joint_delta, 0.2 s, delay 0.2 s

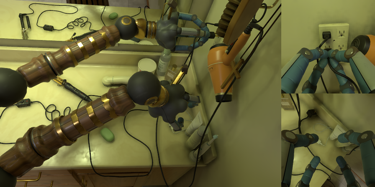R joints -68 57 85 125 -61 -75 111, 666 -300 246, 43 -43 -79, -88 -40 -26, 69, tips 0 -45 179, 45 0 179, 0 44 179, -44 0 179. L joints -2 60 -48 53 -63 36 -121, 899 -316 401, 28 -96 -1, -70 -21 68, 3, tips 0 12 177, 11 -1 177, 0 -11 176, -12 1 177. Torso joints 397. Base. Camera 266 -212 852, 56 8 -82, 28 -96 10

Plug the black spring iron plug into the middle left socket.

R500500500500500500500499t500500500i500500500m500500500r500500500 L492511492487493491512497t500487492i479501486m500520487r522500486 B500500500
